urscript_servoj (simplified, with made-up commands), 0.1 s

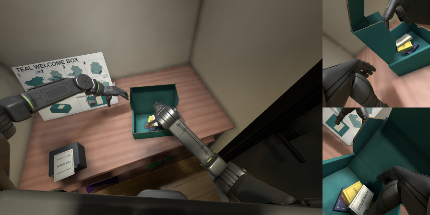R joints 19 6 -47 100 -5 -71 33, 489 44 922, 11 4 -99, 95 30 12, 81, tips 13 -10 103, 17 89 104, 3 89 106, -10 90 102, -23 86 87. L joints 64 53 -88 76 117 -40 -60, 558 254 935, 3 -7 -100, -49 87 -8, 81, tips 13 10 103, 18 -89 104, 3 -90 105, -11 -90 102, -24 -88 86. Torso joints 847. Base. Head 3 54. Camera 127 6 1507, 58 3 -82, 5 -100 0
right: servoj([0.3352, 0.1006, -0.8198, 1.7378, -0.0812, -1.2309, 0.5787])
right: rq_move(0)
right: set_thumb([0.013, -0.010, 0.103])
right: set_index([0.017, 0.089, 0.104])
right: set_middle([0.003, 0.089, 0.106])
right: set_ring([-0.010, 0.090, 0.102])
right: set_little([-0.023, 0.086, 0.087])
left: servoj([1.1200, 0.9328, -1.5319, 1.3274, 2.0430, -0.6897, -1.0439])
left: rq_move(0)
left: set_thumb([0.013, 0.010, 0.103])
left: set_index([0.018, -0.089, 0.104])
left: set_middle([0.003, -0.090, 0.105])
left: set_ring([-0.011, -0.090, 0.102])
left: set_little([-0.024, -0.088, 0.086])
set_torso([0.847])
set_base([0.000, 0.000, 0.0000])
set_head([0.0500, 0.9498])

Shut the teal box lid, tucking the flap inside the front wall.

right: servoj([0.2160, 0.2074, -0.8311, 1.9100, -0.2099, -1.0909, 0.6331])
right: set_little([-0.023, 0.087, 0.086])
left: servoj([1.1201, 0.9326, -1.5319, 1.3266, 2.0429, -0.6898, -1.0441])
left: set_thumb([0.013, 0.011, 0.103])
left: set_index([0.018, -0.090, 0.104])
left: set_little([-0.023, -0.088, 0.086])
set_base([0.000, 0.000, -0.0002])
